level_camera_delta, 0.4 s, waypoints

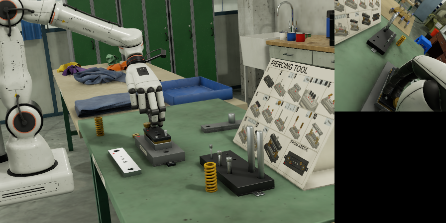R -77 377 1411, 0 100 0, 31 -1 -95, 36, tips 22 38 176, 34 95 178, 9 97 178, -14 57 94, -30 55 84. Base. Camera 469, -2 24 97, 100 9 0

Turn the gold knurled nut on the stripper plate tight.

R460501490501500500501t498498501i500499500m500497499r500500500l500500499 B500500500
